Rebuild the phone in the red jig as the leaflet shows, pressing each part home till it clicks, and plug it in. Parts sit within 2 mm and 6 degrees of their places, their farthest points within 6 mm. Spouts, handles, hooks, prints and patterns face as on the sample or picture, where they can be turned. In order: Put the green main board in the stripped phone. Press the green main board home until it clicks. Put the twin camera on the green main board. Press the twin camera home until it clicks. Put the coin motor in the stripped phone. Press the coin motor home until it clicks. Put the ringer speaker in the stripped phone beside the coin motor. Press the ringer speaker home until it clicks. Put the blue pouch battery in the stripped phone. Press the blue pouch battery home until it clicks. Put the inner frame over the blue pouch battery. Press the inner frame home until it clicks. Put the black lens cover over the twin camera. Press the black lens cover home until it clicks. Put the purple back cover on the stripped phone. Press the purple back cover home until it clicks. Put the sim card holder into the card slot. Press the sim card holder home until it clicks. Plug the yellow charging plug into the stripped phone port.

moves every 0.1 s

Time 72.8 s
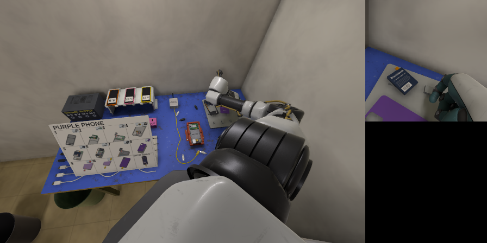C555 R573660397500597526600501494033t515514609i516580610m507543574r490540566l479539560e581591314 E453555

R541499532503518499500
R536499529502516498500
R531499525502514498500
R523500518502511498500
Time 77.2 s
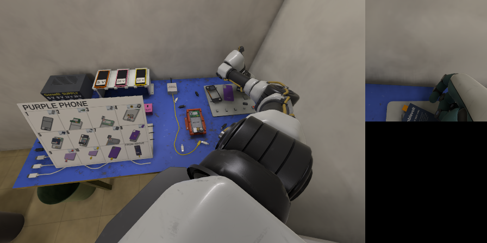C557 R596643408510596527594500467033t515514609i516580610m507543574r490540566l479539560e578582323 E453555

R499506498
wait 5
R500498498
hold
hold
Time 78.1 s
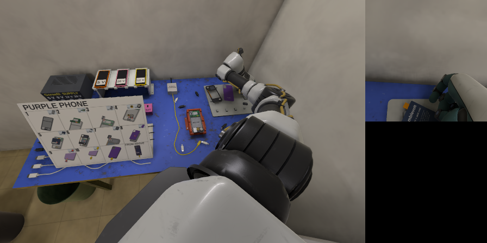C557 R596644408510596528594500467033t515514609i516580610m507543574r490540566l479539560e577585322 E453555

R500501498
R500505498
R499507498
R499506499
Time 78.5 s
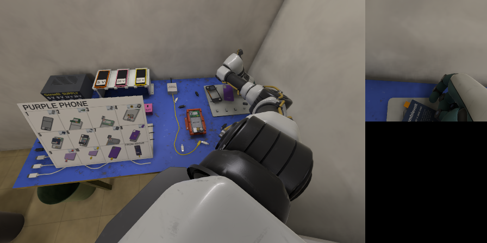C557 R596646408510596528594500467033t515514609i516580610m507543574r490540566l479539560e575587322 E453555

R499504498
R500502498
hold
hold
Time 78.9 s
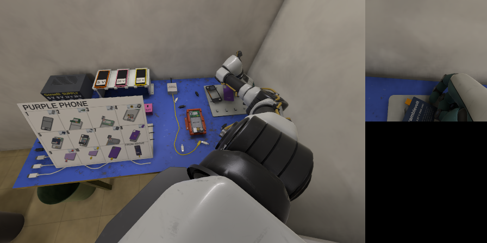C557 R596648408510596528594500467033t515514609i516580610m507543574r490540566l479539560e574589322 E453555

hold
Rt501504497i501495498
hold
Rt501504497
Rt500505499i500495499
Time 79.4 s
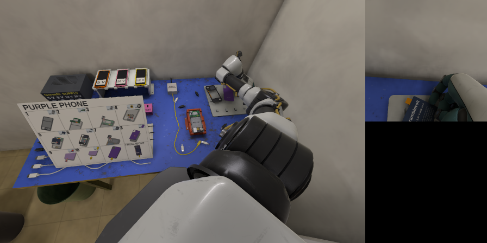C557 R596648408510596528594500467027t516517607i516576608m507543574r490540566l479539560e574589322 E453555

Rt500502499i500498499
Rt500504499i501495498m500500498r500500498l500501498
Rt500505499m500500497r500500497l501500497
Rt500506499i501494498m500500497
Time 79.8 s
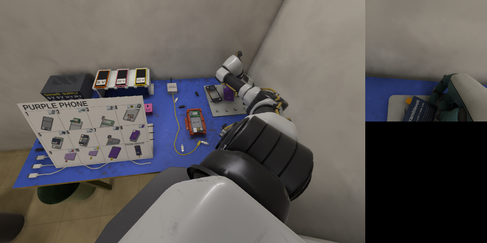C557 R596648408510596528594500467027t517518607i516576608m507543573r490540565l478539559e574589322 E453555

R499498498m500500497r500500497l501501497
hold
Rm500500497r500500497l500500498
Rm500500497r500500497l500500498
R500495498
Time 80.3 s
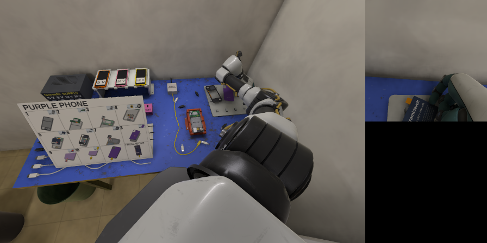C557 R596648408510596528594500467027t516518607i516576608m507543567r490540560l479540554e574589322 E453555

R500489498m500500497r500501497l500501498
R500480498
R500471498m500500497l500501498
R500468498m500501498r499501498
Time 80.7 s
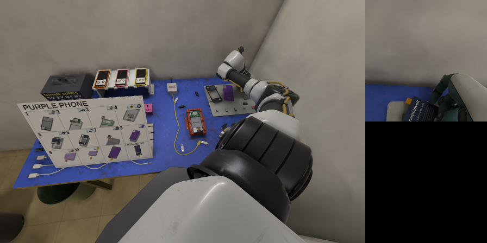C557 R596642408510596528594500467027t516518607i516576608m507543565r490541558l479541552e578583323 E453555

R500470498
R499479498
R499488498
Rm500501499r500502499l500501499
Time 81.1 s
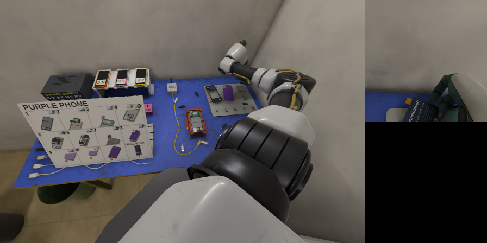C557 R596634408510596528594500467027t516518607i516576608m507544563r490542556l478541551e583571324 E453555

hold
hold
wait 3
R500497496
hold
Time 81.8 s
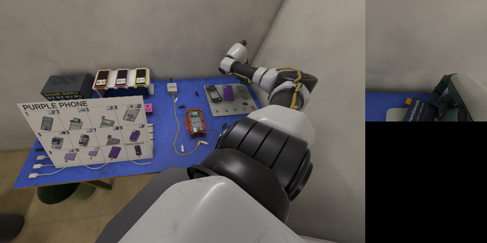C557 R596634408510596528594500467028t516518607i516576608m507545562r490543556l478542551e583570324 E453555

hold
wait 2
R500498497
Re494516497
Re490521495
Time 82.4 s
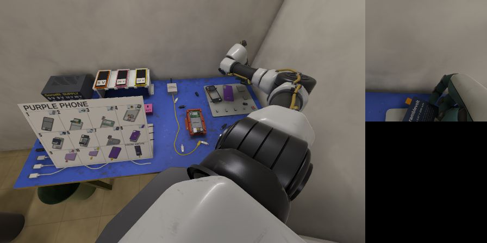C557 R596636408510596527594500466028t516518607i516576608m507545562r490543556l478542551e583572324 E453555

Re487520495
R500499497e485516496
Re483513497
Re481508498
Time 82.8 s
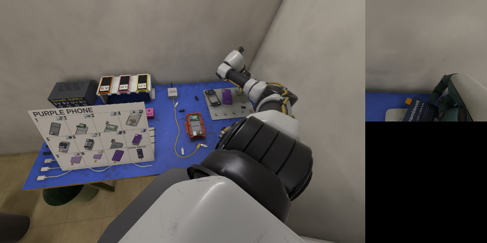C557 R595641409510596527594500467028t516518607i516576608m507545562r490543556l478542551e576583324 E453555

Re479504498
Re477500499
Re476497500
Re476494502
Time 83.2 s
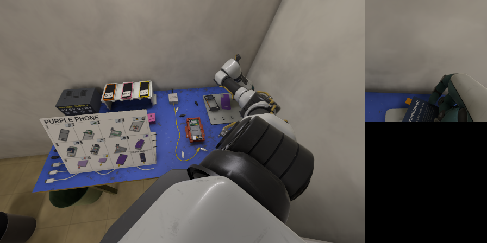C556 R593651411510596527594500467028t516518607i516576608m507545562r490543556l478542551e567593325 E453555

Re477492503
Re477490504
R499498498e478489505
Re480488505
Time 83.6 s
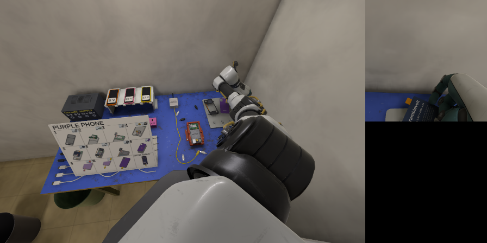C555 R592661411510596527594500467028t516518607i516576608m507545562r490543556l478542551e559598326 E453555

Re482489505
R499497498e485490505
Re488493505
hold
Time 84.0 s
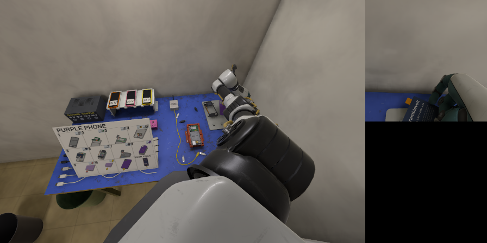C555 R592665412510596527594500467028t516518607i516576608m507545562r490543556l478542551e553599328 E453555

hold
hold
hold
hold
hold
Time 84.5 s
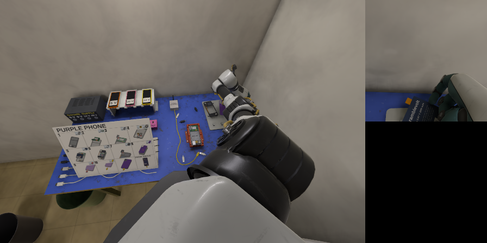C555 R592665412510596528594500467028t516518607i516576608m507545562r490543556l478542551e553599328 E453555

R495496493
R490496489500498500500
R482497482500497500500
R477497477500496500500
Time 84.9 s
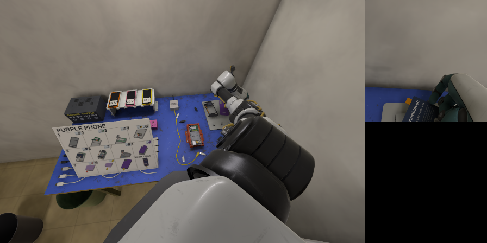C555 R589665409510596528595500468028t516518607i516576608m507545562r490543556l478542551e560600323 E453555

R469497470500494500500
R463498465500493501500
R458498461500493501500
R457498461500493500500
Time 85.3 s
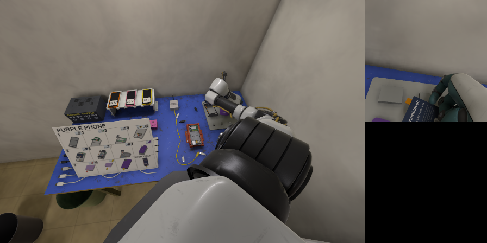C555 R574665396507595529597500477028t516518607i516576608m507545562r490543556l478542551e573600313 E453555

R456499460499492500500
R456499460499492501500
R456499460500492501500
R455499461500492500500
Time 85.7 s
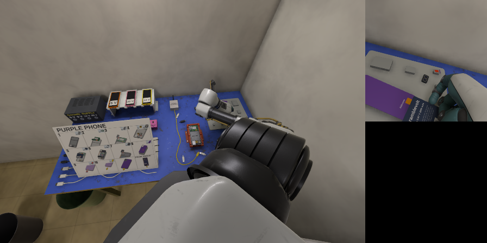C555 R557665380503595530599500488028t516518607i516576608m507545562r490543556l478542551e576605304 E453555

R455499461500492500500
R455499461500492500500
R456499461500492500500
R455500461500492500500
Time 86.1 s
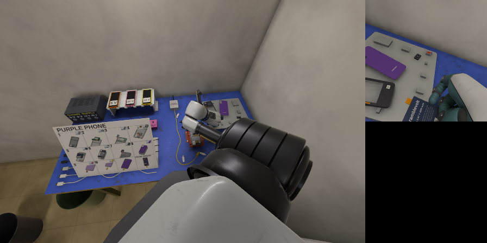C555 R540665364500595530600500499028t516518607i516576608m507545562r490543556l478542551e566619289 E453555

R457500462500492500500
R458502463500493500500
R464506469500494500500
R472511476500495500500
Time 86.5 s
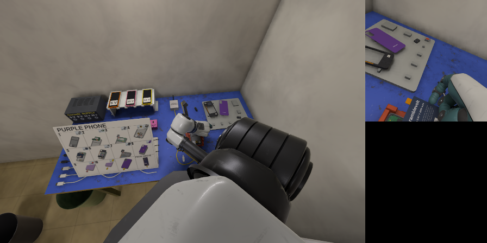C555 R525665351498596529600500508028t516518607i516576608m507545562r490543556l478542551e548629271 E453555

R483514485
R492514493500498500500
R498509498
hold
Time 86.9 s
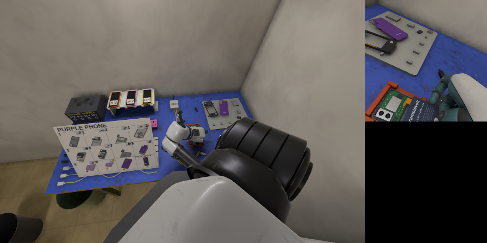C555 R519672346496596529599500512028t516518607i516576608m507545562r490543556l478542551e543630265 E453555

hold
hold
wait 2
R498499501
R498500503
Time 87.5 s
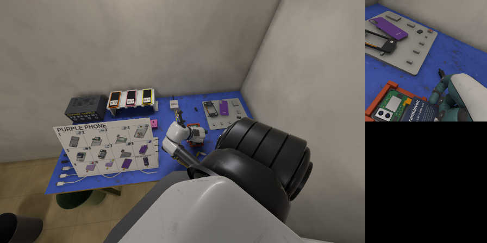C555 R519672346496596529599500512028t516518607i516576608m507545562r490543556l478542551e543630265 E453555

hold
hold
hold
R499501499501500500500
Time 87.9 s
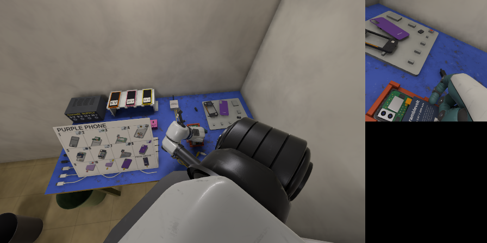C555 R519672346496596529599500512028t516518607i516576608m507545562r490543556l478542551e543630265 E453555

R500504499502501500500
R500505498
R500504499
R499502499501500500500
